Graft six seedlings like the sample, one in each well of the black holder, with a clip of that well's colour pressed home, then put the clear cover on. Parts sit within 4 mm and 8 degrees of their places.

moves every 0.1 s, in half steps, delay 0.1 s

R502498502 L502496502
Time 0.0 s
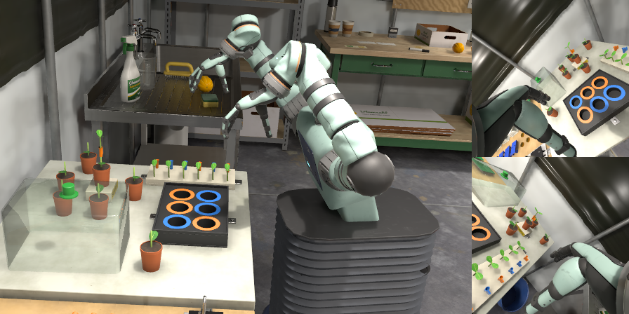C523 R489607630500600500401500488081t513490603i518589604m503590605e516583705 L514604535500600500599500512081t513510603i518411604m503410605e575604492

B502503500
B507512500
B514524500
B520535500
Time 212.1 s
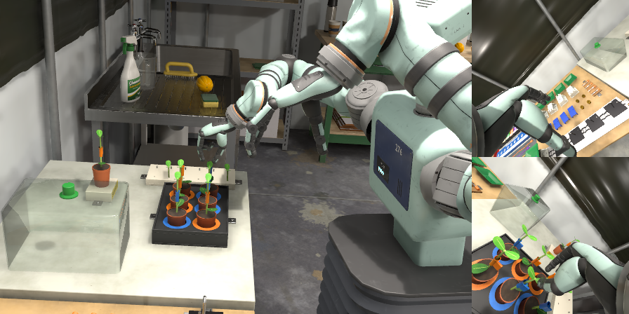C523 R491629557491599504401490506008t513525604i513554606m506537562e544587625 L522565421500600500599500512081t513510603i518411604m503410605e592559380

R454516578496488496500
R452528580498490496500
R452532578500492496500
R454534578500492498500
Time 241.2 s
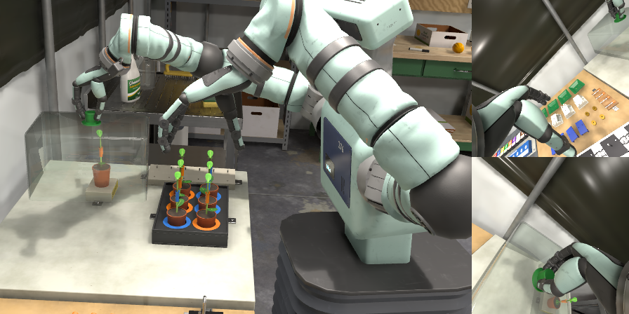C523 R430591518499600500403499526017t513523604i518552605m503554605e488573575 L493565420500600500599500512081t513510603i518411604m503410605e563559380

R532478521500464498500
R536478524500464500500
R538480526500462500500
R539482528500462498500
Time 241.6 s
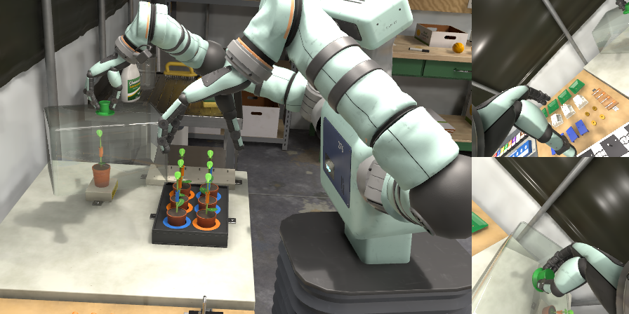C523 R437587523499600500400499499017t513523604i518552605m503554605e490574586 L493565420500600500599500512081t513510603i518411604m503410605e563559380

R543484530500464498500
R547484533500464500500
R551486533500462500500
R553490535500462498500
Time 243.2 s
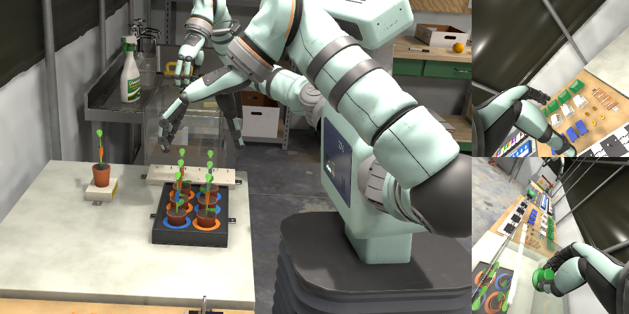C523 R480583551499600500458499409017t513523604i518552605m503554605e512587623 L493565421500600500599500512081t513510603i518411604m503410605e563559380

R521568514e526556521
R511580507e521566512
R506582503e516572504
R502582500
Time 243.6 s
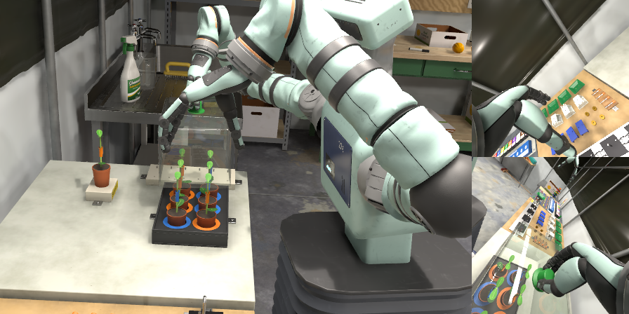C523 R484597554500600499463499407017t512523604i518552605m503554605e517599627 L493565421500600500599500512081t513510603i518411604m503410605e563559380

R502576498
R504558498
R504538500
R502516500
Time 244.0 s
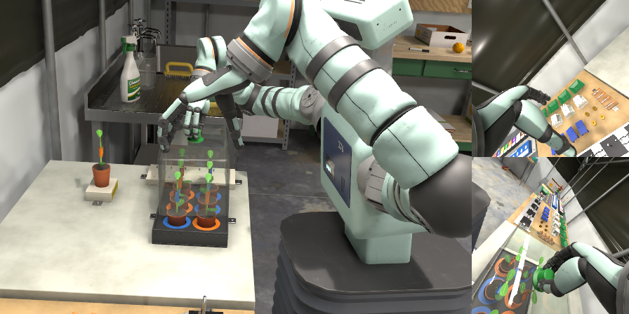C523 R484614554500600499463500407017t513523604i518552605m503554605e522613627 L493565421500600500599500512081t513510603i518411604m503410605e563559380

R502500500
R502496500
hold
hold
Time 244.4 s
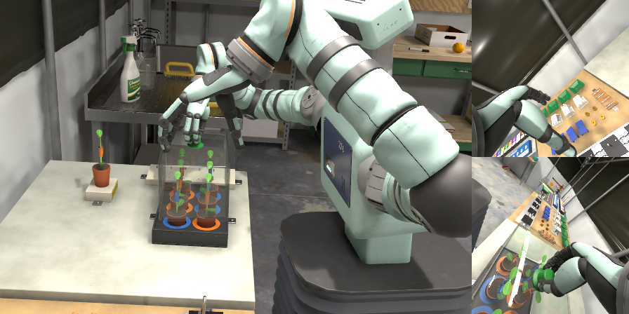C523 R484616554500600500463500407017t513523604i518552605m503554605e523615627 L493565421500600500599500512081t513510603i518411604m503410605e563559380

hold
hold
hold
hold
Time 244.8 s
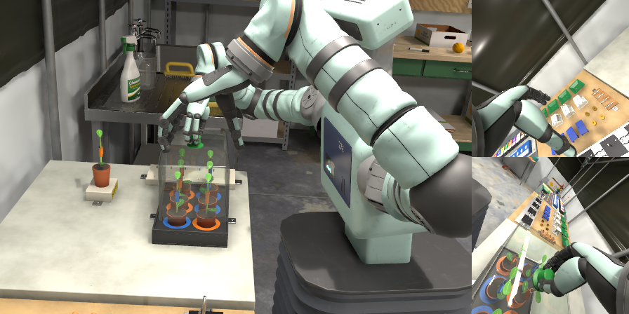C523 R484617554500600500463500407017t512523604i518552605m503554605e523615627 L493565421500600500599500512081t513510603i518411604m503410605e563559380

R502496498
hold
hold
hold
R504500498e497510494
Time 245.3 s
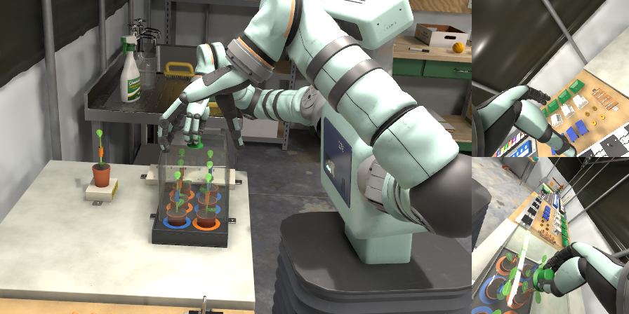C523 R484617554500600500463500407017t513523604i518552605m503554605e522615627 L493565421500600500599500512081t513510603i518411604m503410605e563559380

R504502498500502502500t502524491i499485494m501489495
R504504500
R504504500502504502500
R504504498
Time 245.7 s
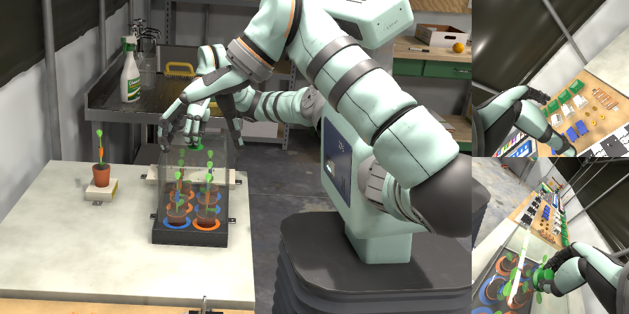C523 R484618554499600500463499407017t513523604i517552605m503554605e523617626 L493565421500600500599500512081t513510603i518411604m503410605e563559380

R504504498500502502500
R502504500500502502500
R504504500500502502500
hold
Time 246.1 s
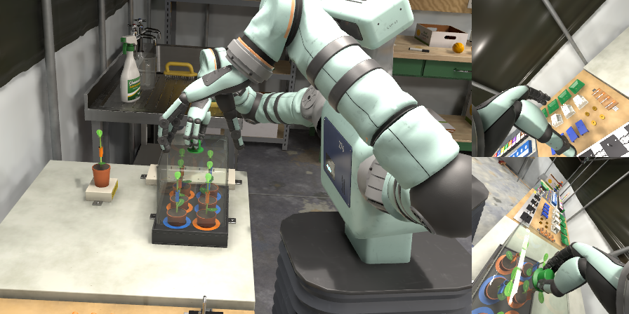C523 R485620554498600500460499408017t512523604i517552605m503554605e524618626 L493565421500600500599500512081t513510603i518411604m503410605e563559380

hold
hold
hold
hold
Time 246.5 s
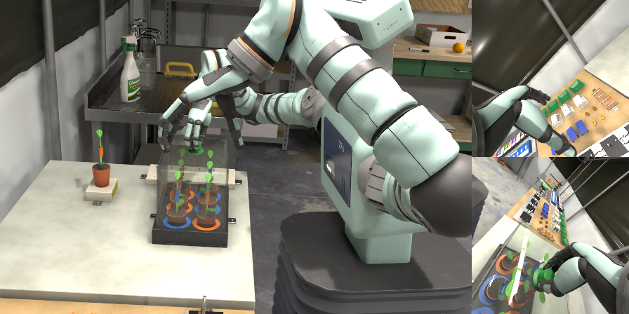C523 R485620554497600500460499408017t512523604i517552605m503554605e524619626 L493565421500600500599500512081t513510603i518411604m503410605e563559380

R502496500
R500498498
R500500498
R502502500
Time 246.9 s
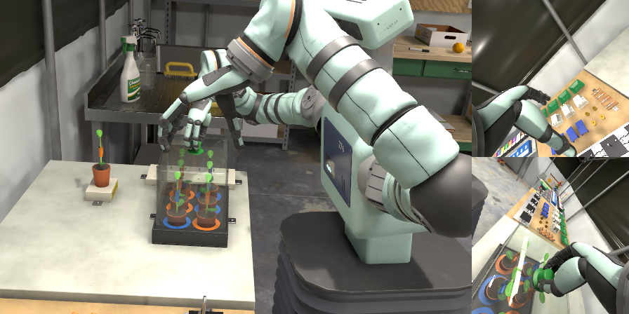C523 R485620554497600500460499408017t512523604i517552605m503554605e524619626 L493565421500600500599500512081t513510603i518411604m503410605e563559380

R502504500
R504506500
R504506500
R504506500
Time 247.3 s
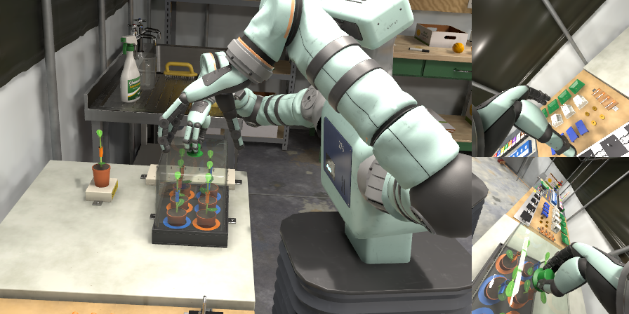C523 R485622553497600500460499408017t512523604i517552605m503554605e525620626 L493565421500600500599500512081t513510603i518411604m503410605e563559380

R504504500
hold
hold
hold
